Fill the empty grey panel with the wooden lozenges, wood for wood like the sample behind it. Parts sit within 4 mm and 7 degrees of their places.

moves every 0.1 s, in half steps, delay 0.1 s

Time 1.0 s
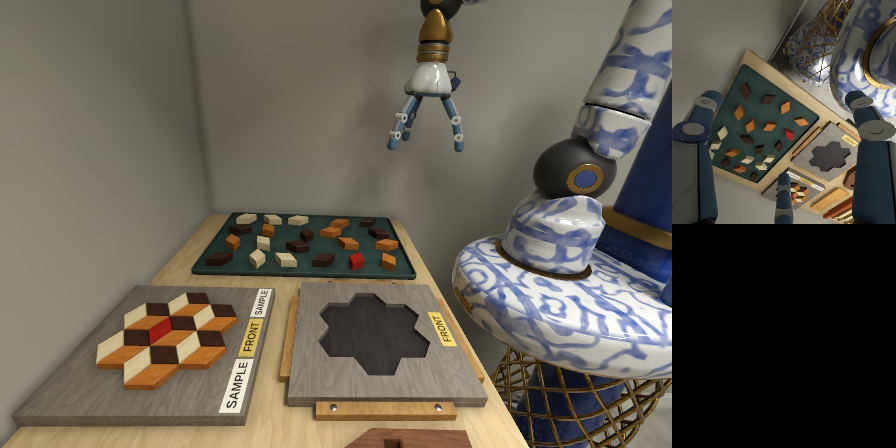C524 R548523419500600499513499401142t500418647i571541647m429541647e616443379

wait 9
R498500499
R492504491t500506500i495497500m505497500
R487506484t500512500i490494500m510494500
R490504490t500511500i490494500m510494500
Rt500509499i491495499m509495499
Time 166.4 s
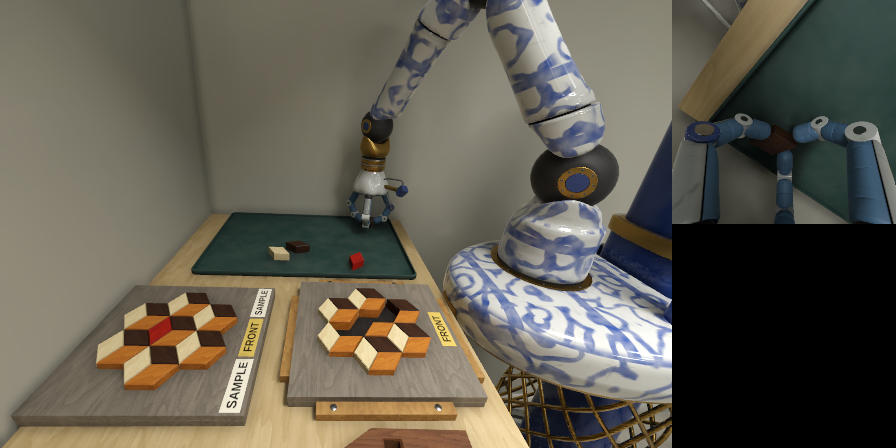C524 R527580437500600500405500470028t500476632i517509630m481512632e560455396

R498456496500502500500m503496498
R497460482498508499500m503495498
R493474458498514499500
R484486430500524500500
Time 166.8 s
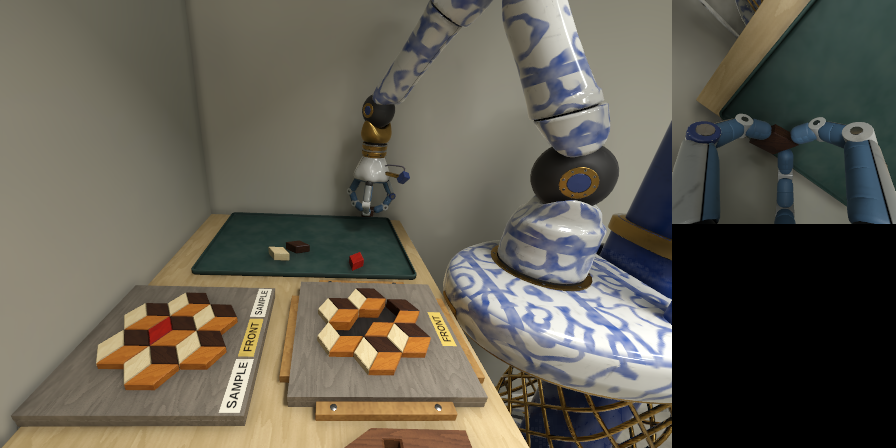C524 R527571435500600500404500473026t500476633i515508630m482512632e565451392

R480494404500534500500
R477498389500538500500
R474500380500540500500
R473500378497542500500
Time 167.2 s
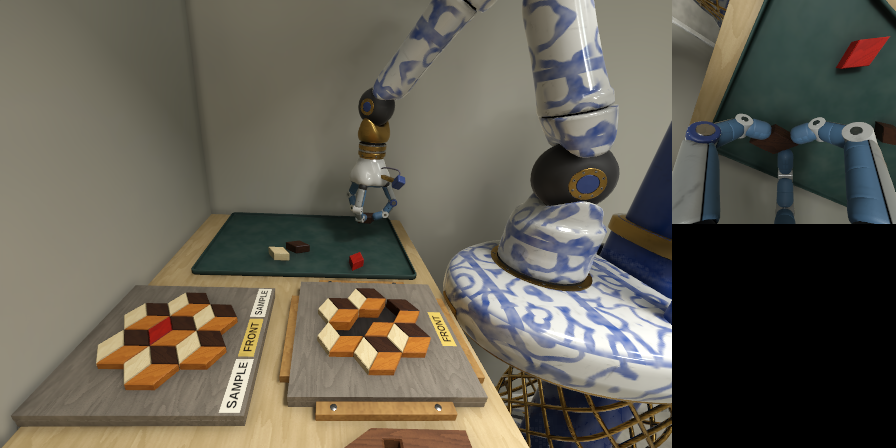C524 R523569415500600500400500495026t500476633i515508630m482512632e568448382

R476500377497544500500
R476500377499544502500
R473498378499542502500
R473498378497542500500
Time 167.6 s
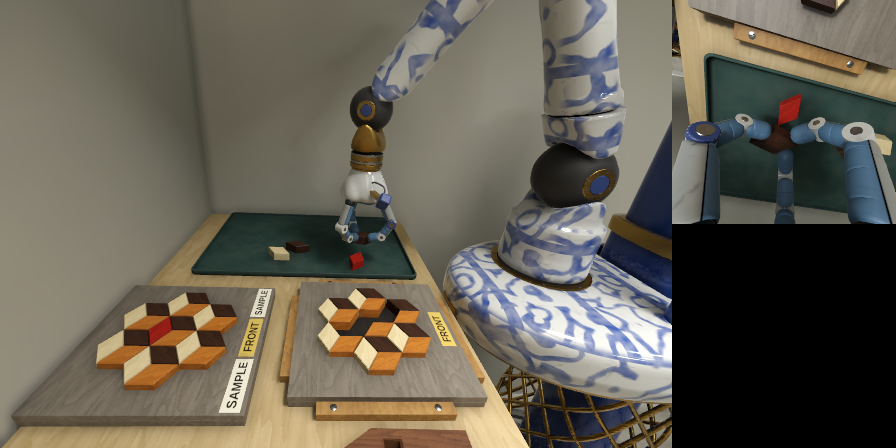C524 R517569385500600501405500532026t500476633i515508630m482512632e570447370

R473500378497544500500
R473502378497544500500
R475504376497542500500t500504498m502494498
R476506384499540502500
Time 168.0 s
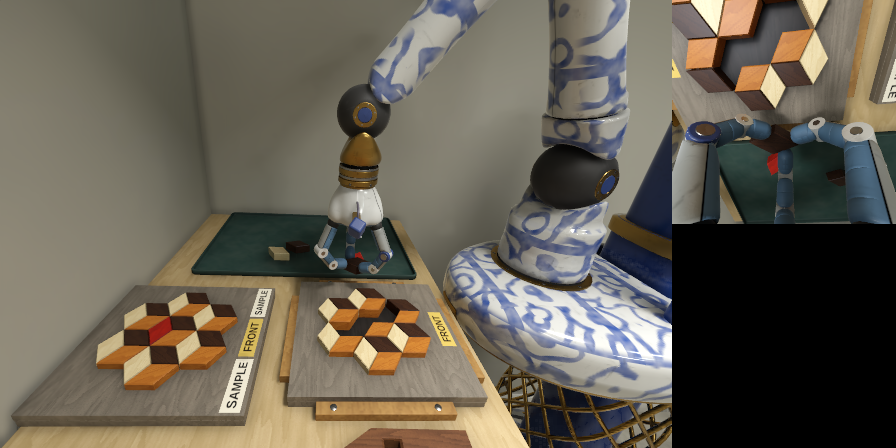C524 R511570358501600500420500560026t500476633i515508630m482512632e567449360

R478510397499536502500
R483512419497528500500
R489510447497518500500
R494506472499510502500
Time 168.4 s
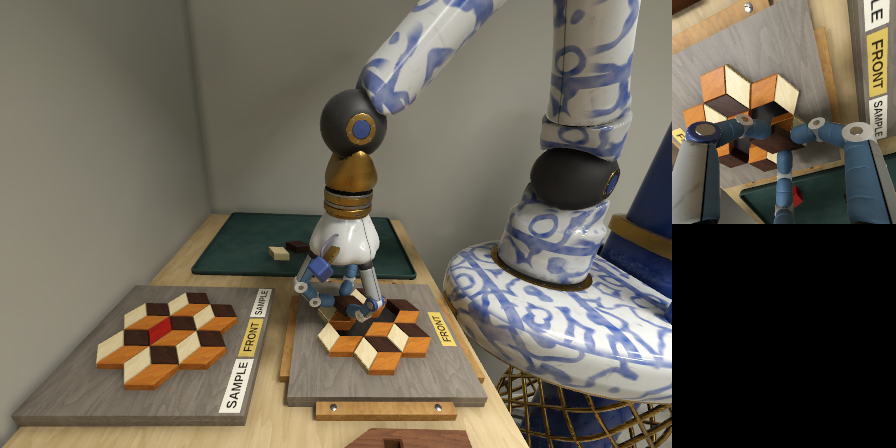C524 R508571339501600500436500577026t500476633i515508630m481512633e564452352

hold
R498500499
hold
hold
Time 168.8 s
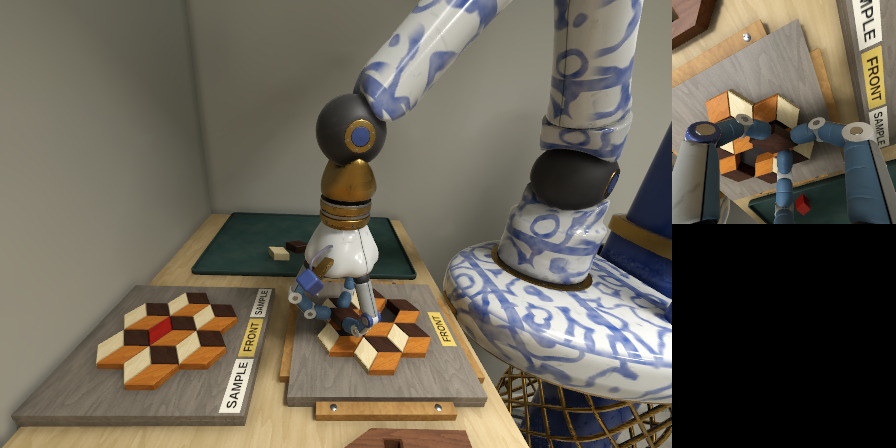C524 R507572336500600500439500579026t500476633i515508630m481512633e563453350

R502504501499500502500
R503508503497500503500
R502510501
R502512501
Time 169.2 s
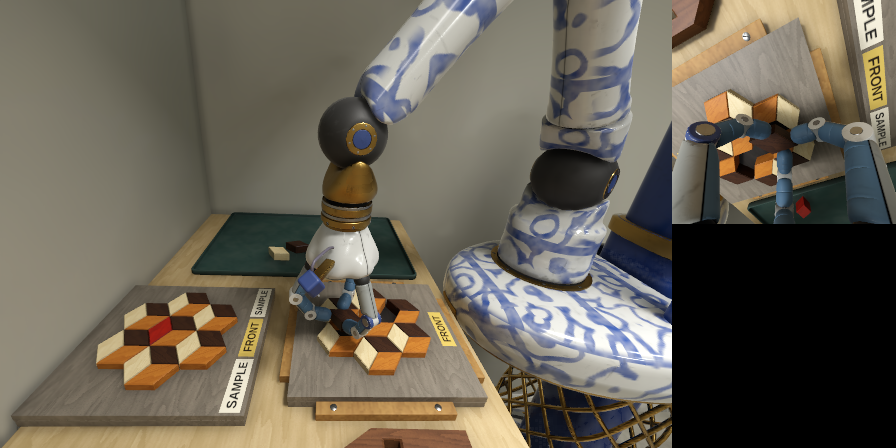C524 R507573336499600499439500579026t500476633i515508630m481512633e563453350

R500514500
R500512500
R497508500
R497504500
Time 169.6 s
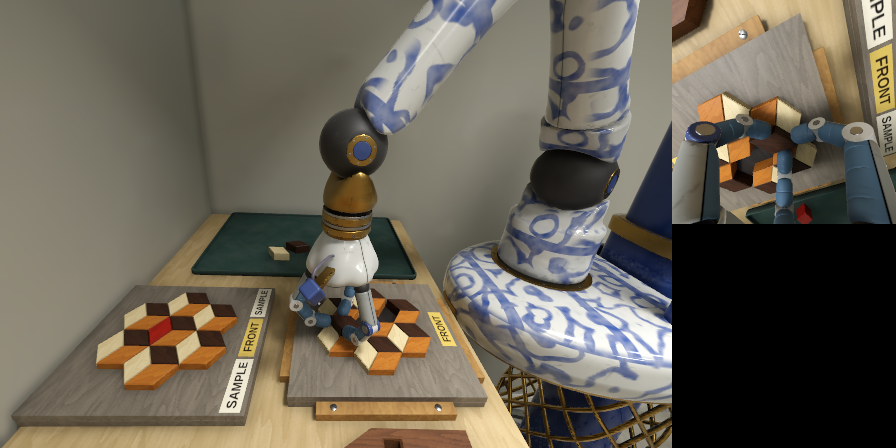C524 R507576336499600499439500579026t500476633i515508630m481512633e562454350

R497502500
hold
hold
hold
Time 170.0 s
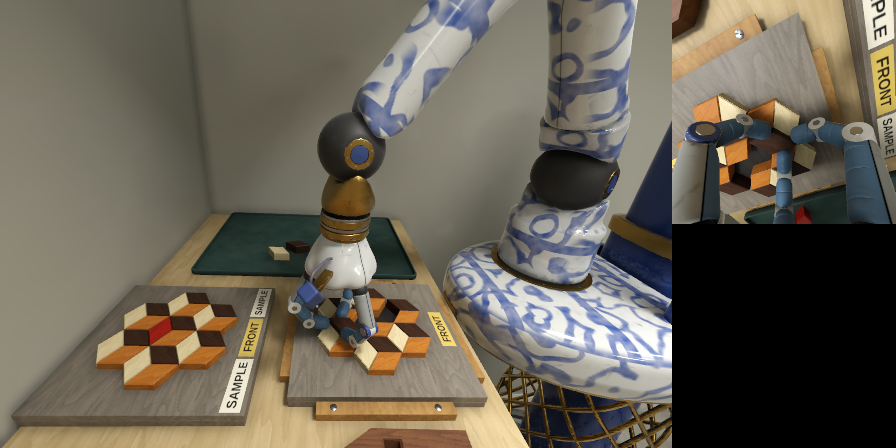C524 R506577336499600499439500579026t500476633i515508630m481511633e561455349

Rt500503498m502496498
Rt500501499m501499499
Rt500499500m499500500
Rt500498500i501501500m499501500
Rt500497500i502501500m498501500
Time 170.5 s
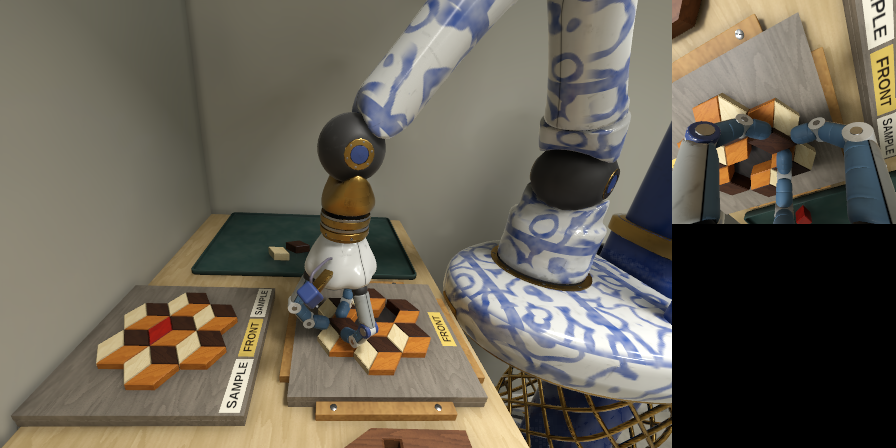C524 R506577336499600499439500579026t500476633i515508630m481512633e561455349

Rt500495500i508505501m495503500
Ri509505502m495503500
Ri508505502
R500498500
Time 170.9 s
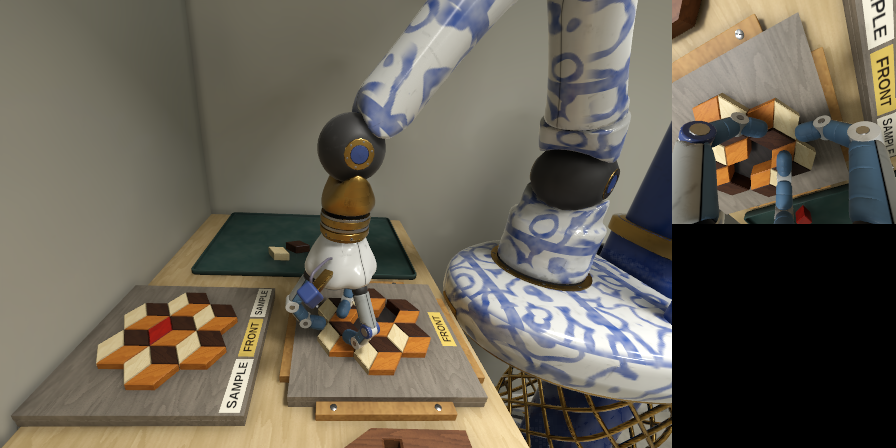C524 R506577336499600499439500579037t500471633i521512631m477514633e561455349

R500488500
R500476503500498500500
R503470518500494500500
R505472535500488500500
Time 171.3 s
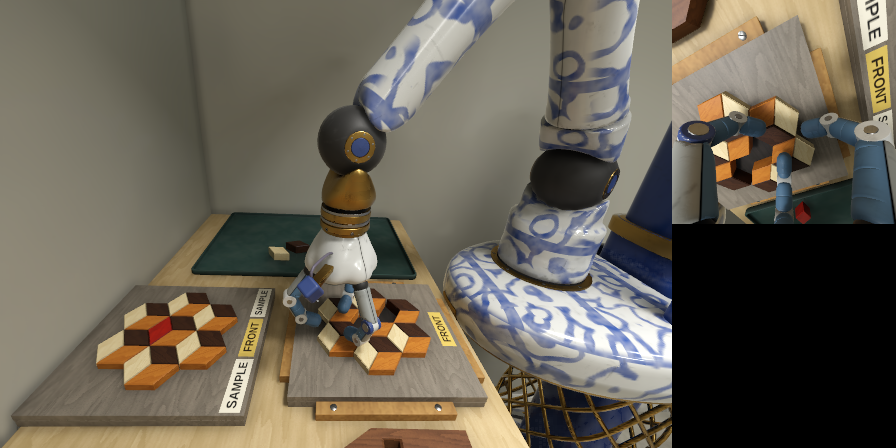C524 R506573337499600499438500579042t500470633i525515632m475515633e564453352

R509482562500480500500
R513492583501474498500
R516498598501470498500
R516500606503466500500
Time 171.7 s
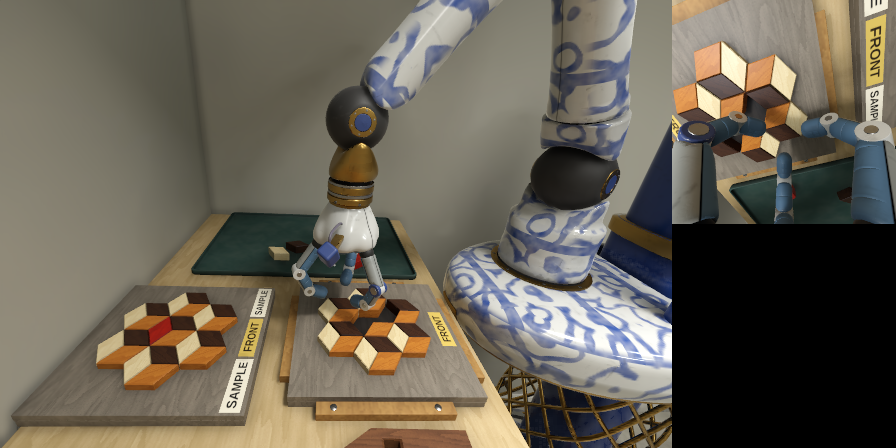C524 R508570349499600498428500570043t500470633i525515632m475515633e566450358

R518504610503466500500
R517510609503466497500
R516516598503468497500
R513520583501472498500
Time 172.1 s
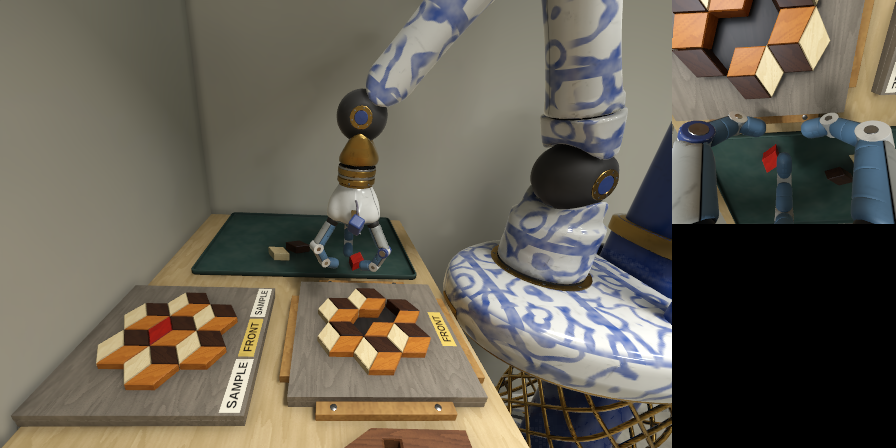C524 R512571372500600499413500549043t500470633i525515632m475515633e567449367

R510516557503482500500
R507512536503490500500
R503506515
R499502504500498500500
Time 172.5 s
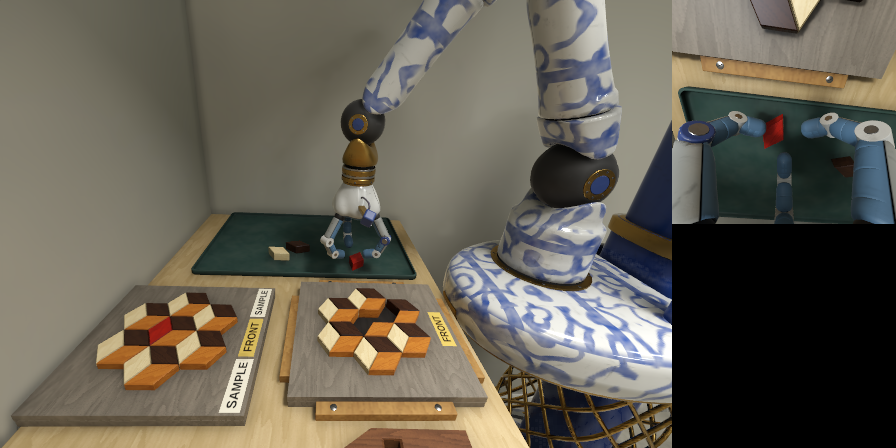C524 R514575386500600499406501535043t500470633i525515632m475515633e564450373

hold
R500500500
R500502500
R502512501
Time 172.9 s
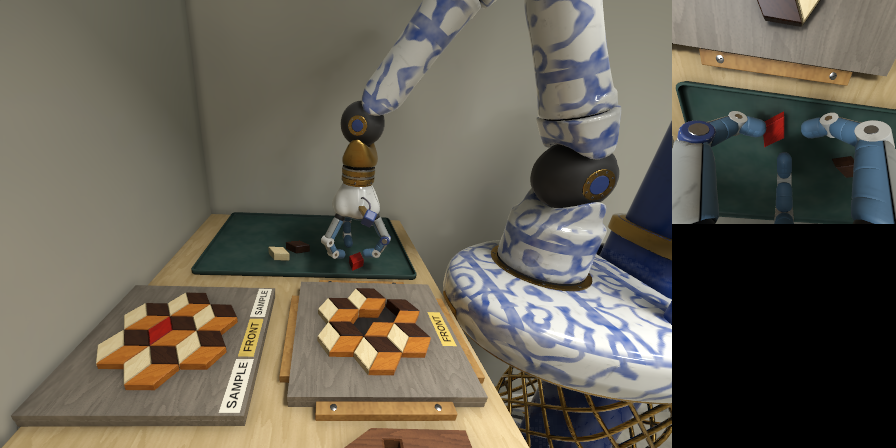C524 R514575387500600499406501534043t500470633i525515632m475515633e563450373

R502522501502498501500
R501524498e481510492
R501520498500500500500
hold
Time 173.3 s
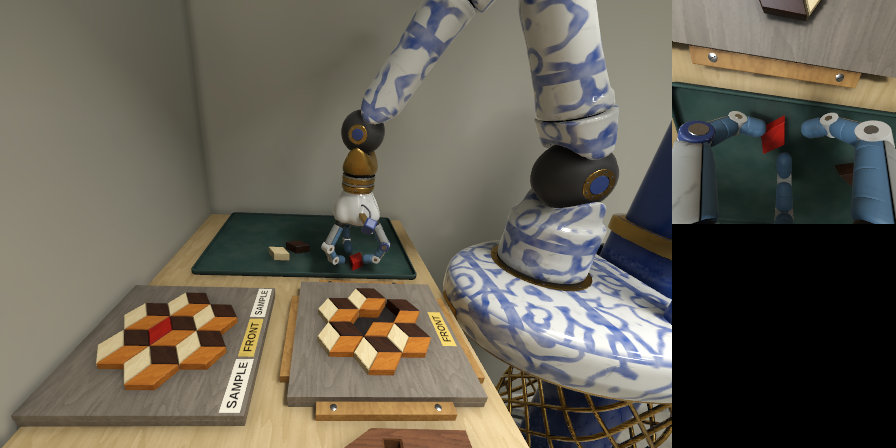C524 R514579387500600500406500534043t500470633i525515632m475515633e561451372

hold
R500500500
hold
Ri498499501m503498500
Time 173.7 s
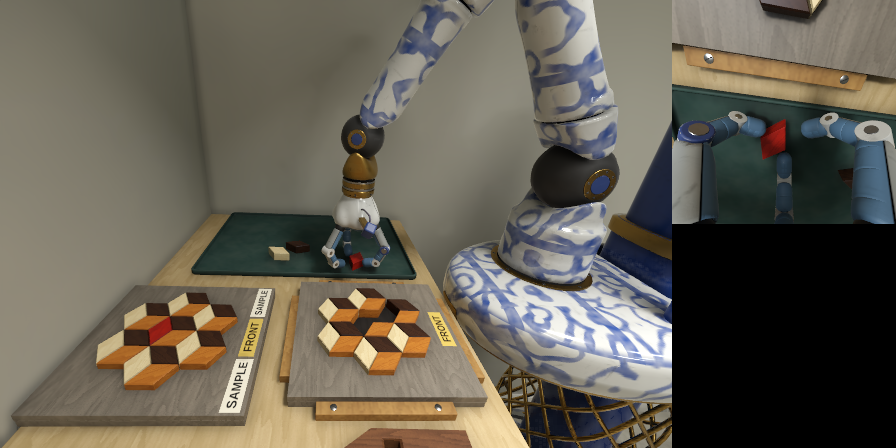C524 R515580387500600500406500534043t500470633i525515632m475515633e559452372

Rt500506500i496498501m505497500
Rt500509500i496497500
Rt500506500i495497500m505497500
Rt500503500i496497500
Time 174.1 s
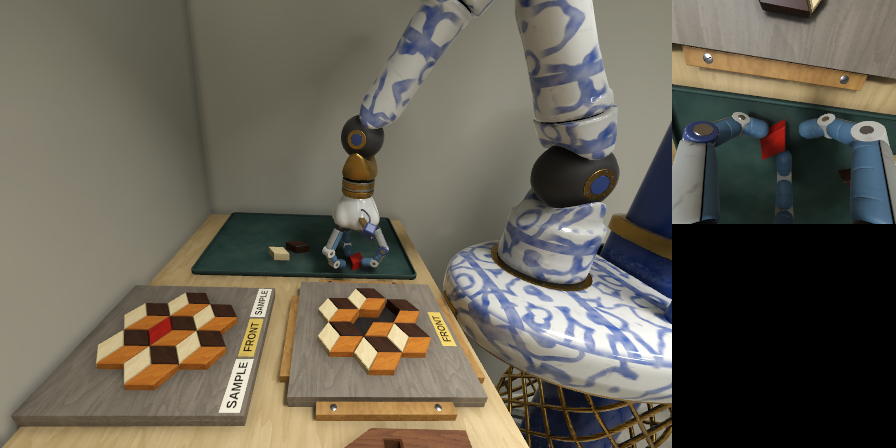C524 R515580387500600500406500534034t500475633i522513633m479513633e559452372

Rt500498499i499499499m502498499
Rt500501498i497498498m504497497
Ri497499498
R500498500t500504498i496498498m504497497
